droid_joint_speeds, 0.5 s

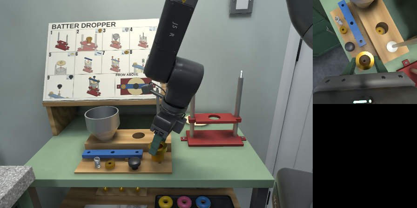R joints 26 48 104 45 12 -68, 456 -206 67, 36 -1 -93, -2 -100 0, 54. Torso joints 516. Camera 246 261 392, 38 -85 -36, -92 -40 -4

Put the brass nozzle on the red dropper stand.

[0.09, -0.35, 0.21, -0.81, 0.00, 1.18, 0.60, 0.000]
